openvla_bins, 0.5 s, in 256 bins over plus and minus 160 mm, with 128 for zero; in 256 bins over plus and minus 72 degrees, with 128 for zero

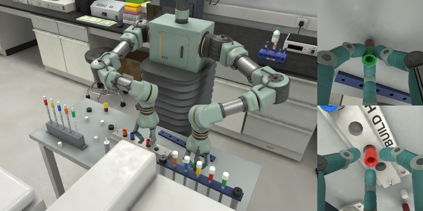R -45 144 1137, 0 82 58, 100 1 -2, 31, tips 0 -24 146, 20 12 146, -20 12 146. L 148 231 1044, -1 82 57, -95 17 -27, 14, tips 0 14 146, 15 -7 147, -12 -8 146. Base. Camera 831, 1 -82 -57

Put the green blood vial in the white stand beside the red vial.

86 60 148 127 128 128 56 128 128 128 128 128 128 128 128 128 68 75 140 128 115 118 1 128 128 128 128 128 128 127 128 128 128 128 128
